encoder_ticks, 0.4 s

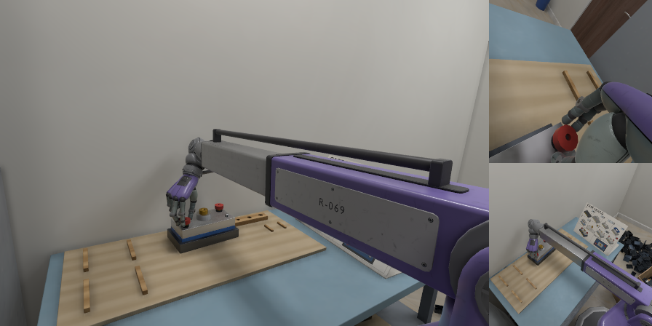R joints -14 87 327 31 -108 -122, 736 261 106, 0 0 -100, -77 63 0, 36, tips 15 22 122, 24 73 123, 6 73 123, -9 31 78, -18 32 70. Torso joints 709. Base. Camera -63 308 473, 94 -27 -23, -27 -96 4
1883,3039,327,2396,816,660,36,15,22,122,24,73,123,6,73,123,-9,31,78,-18,32,70,709,0,0,2048

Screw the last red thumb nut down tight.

1885,3039,323,2403,827,682,23,15,27,122,24,63,123,6,66,123,-9,31,77,-18,32,70,709,0,0,2048
